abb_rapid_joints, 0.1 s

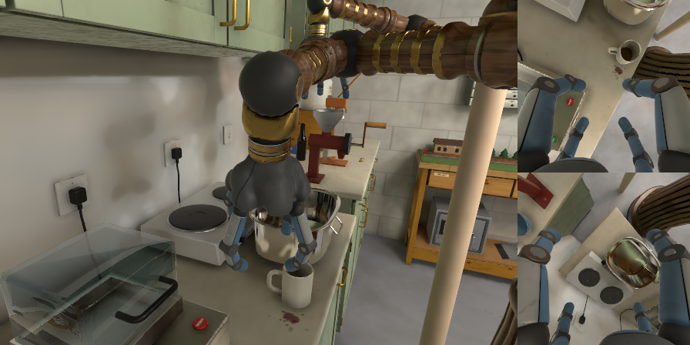R joints 65 105 -76 112 109 -97 -40, 596 -325 455, 0 0 -100, 0 100 0, 195, tips 0 -110 179, 109 0 179, 0 109 179, -109 0 179. L joints -41 92 99 132 -81 -96 -21, 507 321 228, 9 -23 -97, -34 -92 19, 97, tips 0 60 179, 57 0 179, 0 -57 179, -57 0 179. Torso joints 476. Camera 329 789 516, 36 -88 -30, -92 -39 2
T_ROB_R: MoveAbsJ [64.8,105.0,-76.1,112.3,109.2,-96.7,-39.5], vmax, fine, tool0;
T_ROB_R: g_MoveTo 195.4;
T_ROB_R: Set_thumb [0.0,-109.6,178.9];
T_ROB_R: Set_index [109.4,0.0,179.0];
T_ROB_R: Set_middle [0.0,109.4,179.0];
T_ROB_R: Set_ring [-109.4,0.0,179.0];
T_ROB_L: MoveAbsJ [-40.7,92.3,98.9,132.2,-80.6,-95.7,-21.3], vmax, fine, tool0;
T_ROB_L: g_MoveTo 97.3;
T_ROB_L: Set_thumb [0.0,59.6,179.0];
T_ROB_L: Set_index [57.3,0.0,178.8];
T_ROB_L: Set_middle [0.0,-57.3,178.8];
T_ROB_L: Set_ring [-57.3,0.0,178.8];
Set_torso [475.5];

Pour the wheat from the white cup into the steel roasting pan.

T_ROB_R: MoveAbsJ [64.8,105.2,-75.8,112.1,109.4,-96.9,-39.6], vmax, fine, tool0;
T_ROB_L: MoveAbsJ [-45.2,92.8,102.2,134.6,-77.5,-95.9,-23.7], vmax, fine, tool0;
T_ROB_L: g_MoveTo 82.4;
T_ROB_L: Set_thumb [0.0,55.6,178.0];
T_ROB_L: Set_index [53.4,0.0,177.8];
T_ROB_L: Set_middle [0.0,-53.4,177.8];
T_ROB_L: Set_ring [-53.3,0.0,177.8];
Set_torso [472.4];
